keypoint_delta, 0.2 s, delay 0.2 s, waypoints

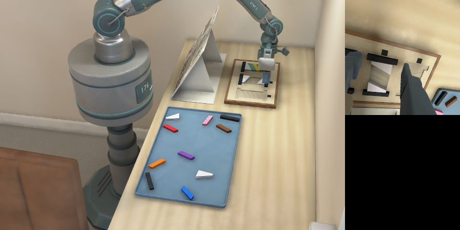R 352 1150 1645, -3 99 -15, -25 -15 -96, 85. Base. Camera 1992, -3 63 78, 100 5 0

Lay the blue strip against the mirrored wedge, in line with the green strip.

R482495468507499499485500506 B500501500
